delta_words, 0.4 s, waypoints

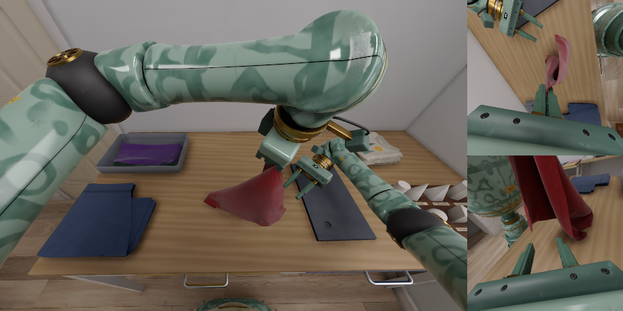R 201 477 298, -74 41 -52, -57 1 82, 43. L 81 251 237, -6 94 34, -58 24 -78, 2. Base. Head 0 46. Camera 598, 0 72 70, 100 0 0

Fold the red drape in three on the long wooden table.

R left 2 up 2 near 8 L right 1 near 1 open 3 B500500500
